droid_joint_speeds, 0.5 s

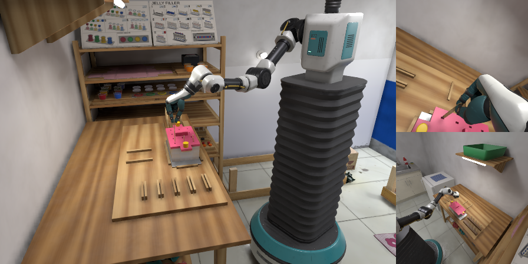R joints 48 -5 51 -27 -62 42, 704 -232 215, 15 2 -99, 83 -55 11, 0, tips 15 39 124, 17 51 126, 6 45 62, -10 43 56, -21 41 52. Torso joints 455. Base. Camera 1268 723 630, -54 -74 -39, -81 59 -2

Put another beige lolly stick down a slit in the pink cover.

[-0.02, 0.01, -0.16, -0.04, 0.17, 0.09, 1.00, 0.000, 0.000, 0.000, 0.000, 0.000, 0.000, 0.000, 0.000, 0.000, 0.000, 0.000, 0.000, 0.000, 0.000, 0.000, 0.000, 0.000, 0.000, 0.000]
